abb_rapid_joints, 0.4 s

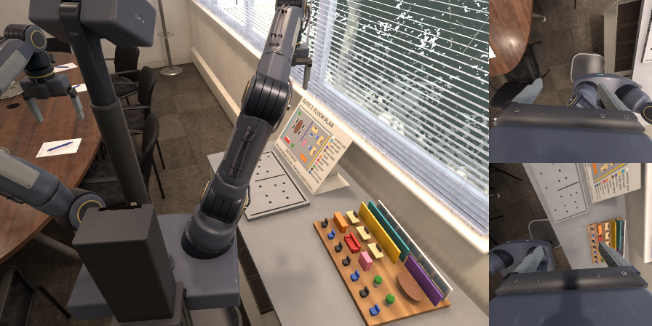R joints 15 -3 4 64 -21 115 -21, 307 -412 560, 0 0 -100, 0 -100 0, 110. L joints -35 -13 -12 90 -22 110 17, 277 270 513, 0 0 -100, 0 -100 0, 110. Torso joints 544. Base. Camera -568 -225 958, 79 -5 -62, -8 -100 -2
T_ROB_R: MoveAbsJ [14.8,-3.5,4.2,63.5,-21.4,114.6,-20.5], vmax, fine, tool0;
T_ROB_R: g_MoveTo 110.0;
T_ROB_L: MoveAbsJ [-34.6,-13.3,-11.6,89.7,-22.5,110.2,16.9], vmax, fine, tool0;
T_ROB_L: g_MoveTo 110.0;
Set_torso [544.3];
Set_base [0.0,0.0,0.0];

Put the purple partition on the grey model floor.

T_ROB_R: MoveAbsJ [16.6,-5.3,1.8,66.8,-20.7,112.0,-23.7], vmax, fine, tool0;
T_ROB_R: g_MoveTo 70.0;
Set_base [0.0,-0.1,0.0];
